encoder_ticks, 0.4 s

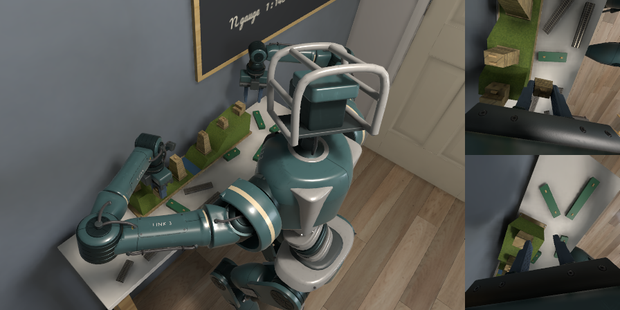R joints 102 62 -93 109 97 -95 -84, 428 -290 175, 0 0 -100, -76 -65 0, 42. L joints 112 60 -110 123 -81 84 -30, 374 237 141, 0 1 -100, -100 2 0, 33. Torso joints 329. Base. Camera -199 566 1034, 42 -51 -75, -74 -67 3
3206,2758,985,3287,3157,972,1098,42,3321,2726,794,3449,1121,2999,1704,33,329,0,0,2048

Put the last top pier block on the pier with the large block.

3114,2836,959,3238,3078,1054,852,42,3306,2519,846,3298,1182,2999,1762,0,329,0,0,2048
